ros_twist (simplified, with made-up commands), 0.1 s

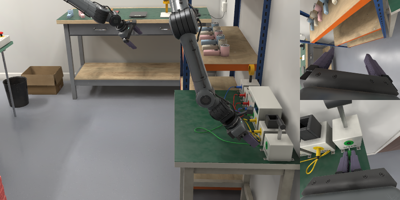R 117 -700 57, 55 -45 -71, -63 -77 0, 11. L 213 269 258, 71 0 -71, -66 -35 -66, 94. Base. Camera -935 -1464 833, 53 74 -42, 81 -59 -2

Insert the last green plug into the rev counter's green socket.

right_twist: {linear: {x: 0.007, y: -0.008, z: -0.002}, angular: {x: 0.00, y: 0.00, z: 0.00}}
right_gripper: {position: 0.000}
left_twist: {linear: {x: 0.000, y: 0.000, z: 0.000}, angular: {x: 0.00, y: 0.00, z: 0.00}}
left_gripper: {position: 0.094}
cmd_vel: {linear: {x: 0.000, y: 0.000}, angular: {z: 0.00}}
